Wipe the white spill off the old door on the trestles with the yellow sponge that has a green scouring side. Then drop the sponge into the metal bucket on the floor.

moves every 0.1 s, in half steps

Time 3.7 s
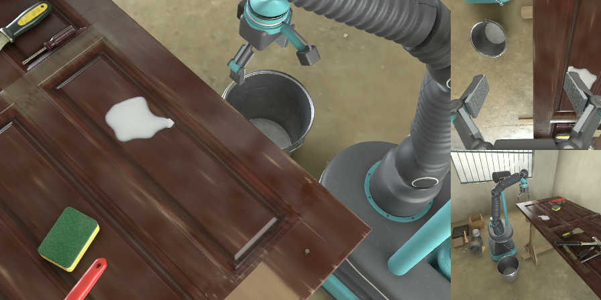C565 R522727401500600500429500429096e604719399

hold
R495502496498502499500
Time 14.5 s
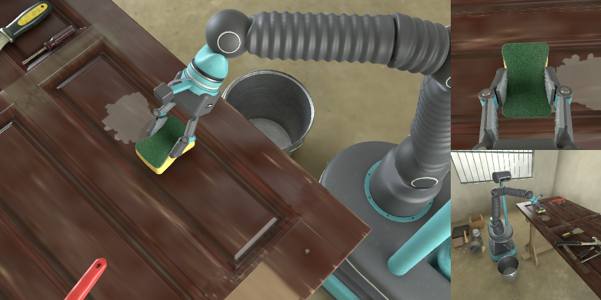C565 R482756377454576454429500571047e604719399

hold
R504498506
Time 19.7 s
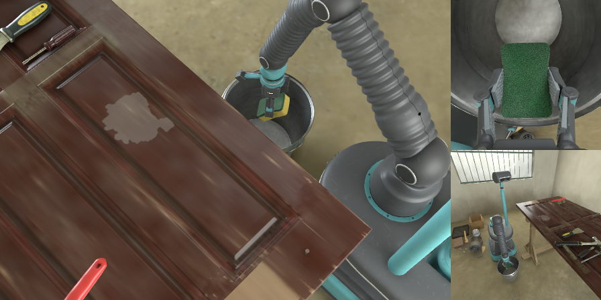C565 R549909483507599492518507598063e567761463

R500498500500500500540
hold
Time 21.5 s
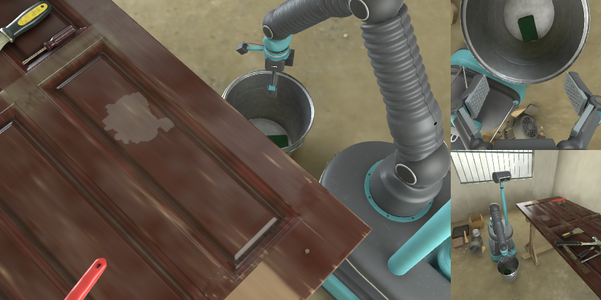C565 R548877484507599492518507598096e580740447

hold
hold
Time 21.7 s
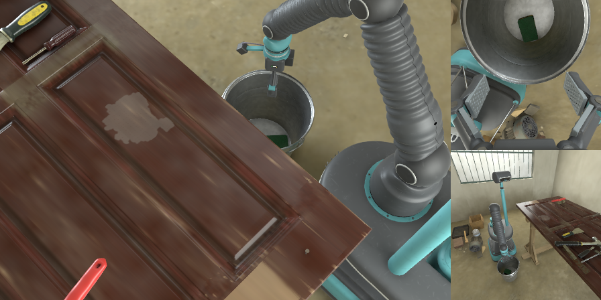C565 R548877484507599492518507598096e580740447

hold
hold
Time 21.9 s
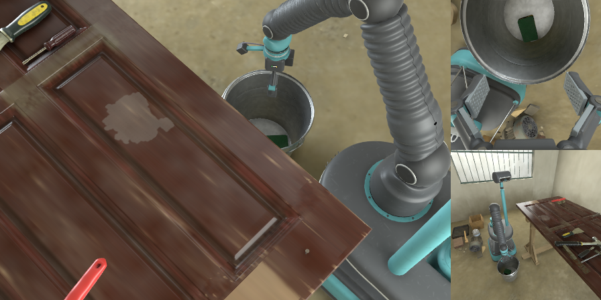C565 R548877484507599492518507598096e580740447

hold
hold
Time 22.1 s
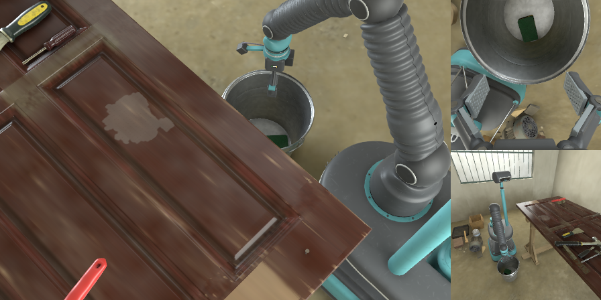C565 R548877484507599492518507598096e580740447

hold
hold
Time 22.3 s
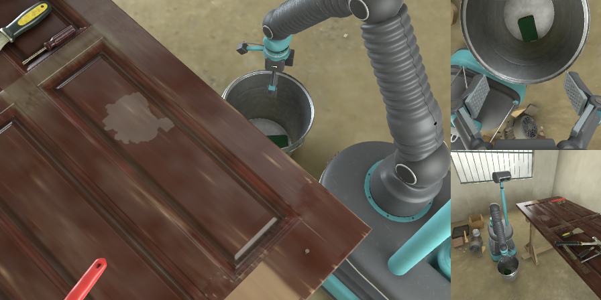C565 R548877484507599492518507598096e580740447

hold
hold
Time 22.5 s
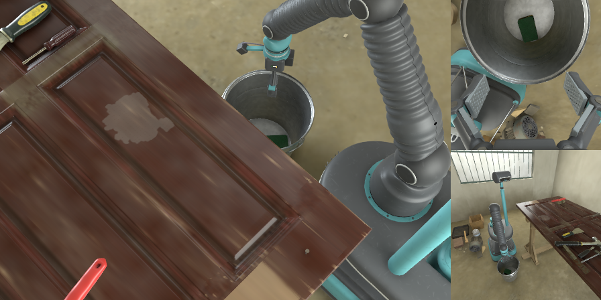C565 R548877484507599492518507598096e580740447

hold
hold
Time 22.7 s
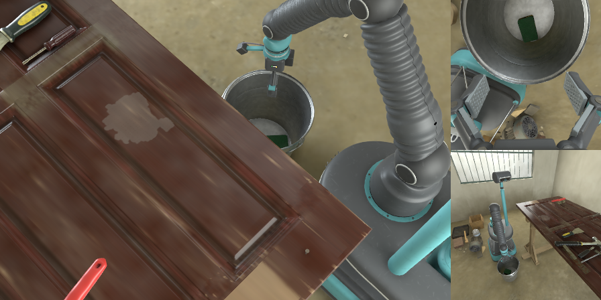C565 R548877484507599492518507598096e580740447

done
